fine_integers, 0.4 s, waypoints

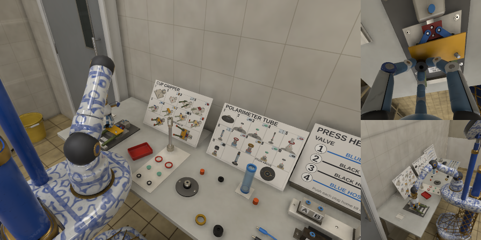R 400 402 865, 0 0 -100, -71 -71 0, 24, tips 0 -19 147, 18 10 147, -16 10 146. Base. Camera -168 -576 1631, 66 49 -57, 61 -79 2
39959,40232,86471,-28997,12015,10,2372,0,-1943,14679,1844,997,14657,-1632,1007,14632,0,0,0

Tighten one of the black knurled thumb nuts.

39941,40179,86457,-21313,23042,-13,698,0,-623,14054,87,109,13751,-111,6,13817,-4,-16,-1
